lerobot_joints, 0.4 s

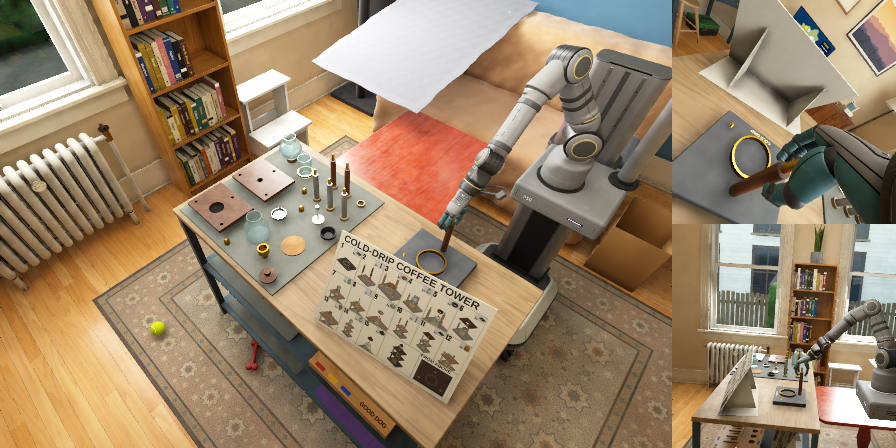R joints 64 25 42 122 115 -6 -134, 471 -156 154, 0 0 -100, 98 -22 0, 31, tips 13 17 104, 17 61 105, 3 61 105. Torso joints 586. Base. Camera 1276 136 1063, -47 -46 -75, -69 73 -1
{"j1.pos": 63.8, "j2.pos": 24.6, "j3.pos": 41.8, "j4.pos": 122.3, "j5.pos": 114.6, "j6.pos": -6.4, "j7.pos": -133.9, "grip.pos": 39, "thumb_x.pos": 12.8, "thumb_y.pos": 17.4, "thumb_z.pos": 104.1, "index_x.pos": 17.5, "index_y.pos": 60.9, "index_z.pos": 105.0, "middle_x.pos": 3.3, "middle_y.pos": 61.3, "middle_z.pos": 105.0, "t1.pos": 585.6, "forward.pos": 0.0, "left.pos": 0.0, "turn_left.pos": 0.0}

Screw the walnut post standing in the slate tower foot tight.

{"j1.pos": 63.8, "j2.pos": 25.1, "j3.pos": 41.8, "j4.pos": 121.8, "j5.pos": 114.5, "j6.pos": -6.6, "j7.pos": -133.9, "grip.pos": 27, "thumb_x.pos": 12.9, "thumb_y.pos": 22.1, "thumb_z.pos": 104.1, "index_x.pos": 17.5, "index_y.pos": 56.9, "index_z.pos": 105.0, "middle_x.pos": 3.3, "middle_y.pos": 55.2, "middle_z.pos": 105.0, "t1.pos": 585.6, "forward.pos": 0.0, "left.pos": -0.1, "turn_left.pos": 0.0}
